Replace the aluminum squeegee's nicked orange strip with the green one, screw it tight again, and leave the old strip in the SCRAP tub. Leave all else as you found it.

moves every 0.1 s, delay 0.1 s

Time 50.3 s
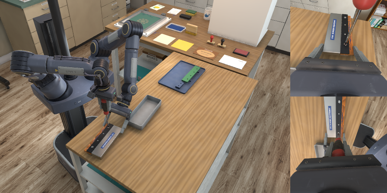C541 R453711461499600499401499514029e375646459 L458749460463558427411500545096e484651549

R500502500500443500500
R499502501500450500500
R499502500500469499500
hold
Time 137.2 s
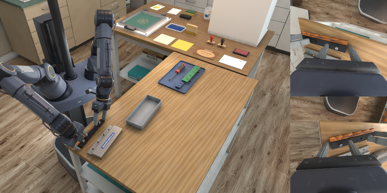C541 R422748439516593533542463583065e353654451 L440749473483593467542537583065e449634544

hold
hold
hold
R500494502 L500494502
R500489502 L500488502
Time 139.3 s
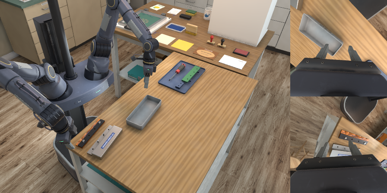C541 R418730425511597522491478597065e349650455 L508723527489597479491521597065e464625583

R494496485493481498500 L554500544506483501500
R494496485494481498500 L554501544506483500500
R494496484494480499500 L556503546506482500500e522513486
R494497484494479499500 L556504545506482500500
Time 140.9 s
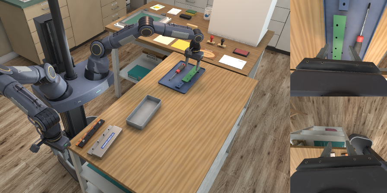C541 R410728404500600500411500545046e349655451 L578736582500600500418500557065e502659576

hold
hold
hold
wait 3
L498499499
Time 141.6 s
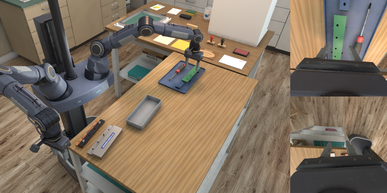C541 R410728404500600500411500545046e349655451 L578736582500600500418500557065e502659576

hold
hold
hold
L500500500
L500503500
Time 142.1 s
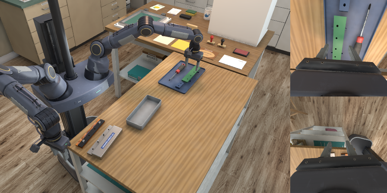C541 R410728404500600500411500545046e349655451 L578736581500600500418500557065e502659576

L500511499500500501500
L500518500
L500523500
L499523501
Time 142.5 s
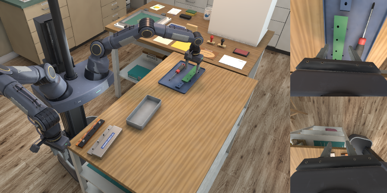C541 R410728404500600500411500545046e349655451 L579741581499600500418500557065e503661576

L499517500
L499510500
hold
L499501501
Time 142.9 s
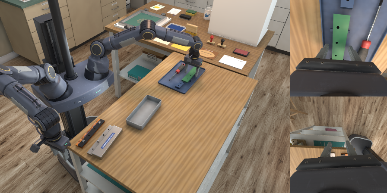C541 R410728404500600500411500545046e349655451 L579748581499600500418500557065e505664575

hold
L499500500500500500460
L499499500500500500460
L499499500500500500460
hold
L499499501500500500460
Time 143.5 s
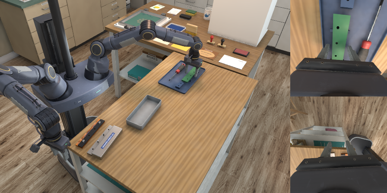C541 R410728404500600500411500545046e349655451 L579748581499600500418500557053e505664575

L499499501500500500460
L499499501500500500490
L499499500500500500490
L499499500500500500490
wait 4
L499496500
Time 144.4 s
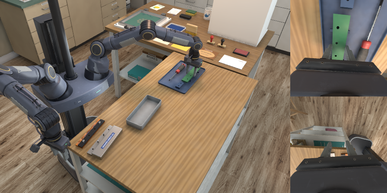C541 R410728404500600500411500545046e349655451 L579748581499600500418499557041e505664575

L496491497
L487483488
L477477478
L465474466
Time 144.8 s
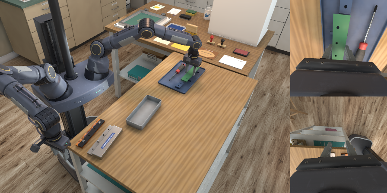C541 R410728404500600500411500545046e349655451 L574743576499600500418500557041e500657573

L457478459
L453482454e462466477
L451485451500499500500e462471478
L450488451500498500500
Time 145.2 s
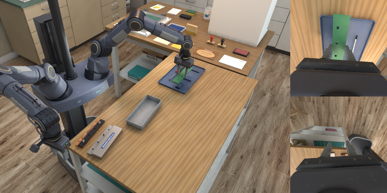C541 R410728404500600500411500545046e349655451 L555735558500600500418500557041e485643565

L450491452
L450492451500498500500
L452494452
L451495451500498501500
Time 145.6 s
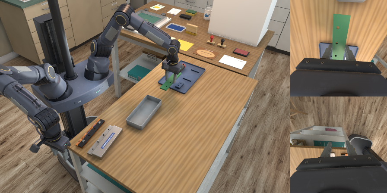C541 R410728404500600500411500545046e349655451 L535732538501600500416500554041e470635559

L450495450
L450496451500498500500
L451497452
L451498451499498500500
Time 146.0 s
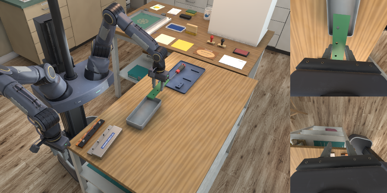C541 R410728404500600500411500545046e349655451 L517731520500600501415500552041e460632555

L452498451
L451499451
L451500452500499500500e470508475
L451501452500498500500
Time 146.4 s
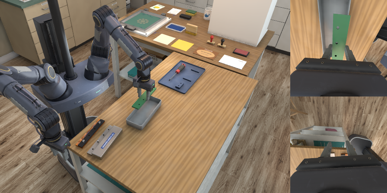C541 R410728403500600500411500545046e349655451 L494730496500600500414500551041e445633545

L451501452500498500500
L452502452499498500500
L451503451499498500500
L451505451
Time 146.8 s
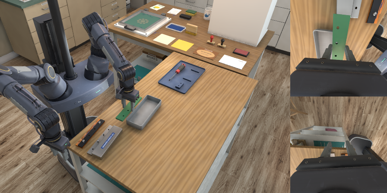C541 R410728403500600500411500545046e349655451 L474732476501600500412501548041e433639535

L452506452500498500500
L453508453
L452510453499498500500
L456514457
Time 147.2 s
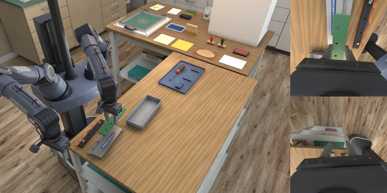C541 R410728403500600500411500545046e349655451 L454735456501600501411501546041e425650524

L462516462
L475516475
L486513487
L496507496
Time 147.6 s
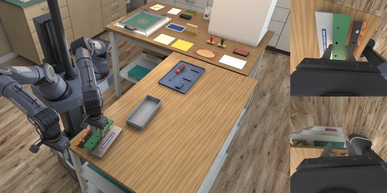C541 R410728403500600500411500545046e349655451 L442741445501600500411501545041e422660518

hold
hold
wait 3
L501499503
hold
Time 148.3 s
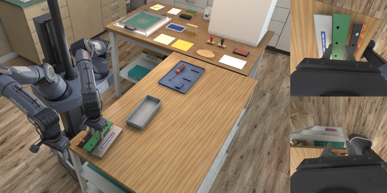C541 R410728403500600500411500545046e349655451 L442743444501600500411501545041e422662517

hold
L500498502
hold
hold
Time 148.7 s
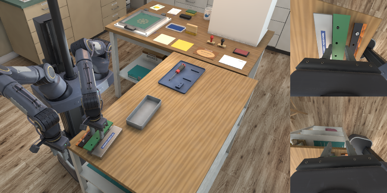C541 R410728403500600500411500545046e349655451 L442743444501600500411501545041e422662517

L500499501500500501500
L500500501
L501501501500500501500
L501503502500500501500
